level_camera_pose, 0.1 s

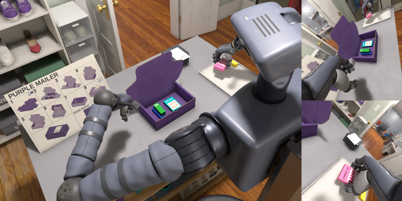R 300 899 1078, 1 100 0, -74 1 67, 49, tips 16 14 124, 21 78 125, 4 79 125, -13 79 122, -28 90 109. L -165 814 693, 0 100 0, -25 0 -97, 29, tips 15 -25 125, 21 -69 125, 4 -68 125, -12 -69 122, -28 -71 110. Base. Camera 988, -6 73 68, 100 8 0
R575725519501600500426501567049t500500500i500500500m500500500r500500500l500500500 L459704423500600500475500403029t500500500i500500500m500500500r500500500l500500500 B500500500

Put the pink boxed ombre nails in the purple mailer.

R568724514500600500412500548034t500518497i500490499m500494499r500497500
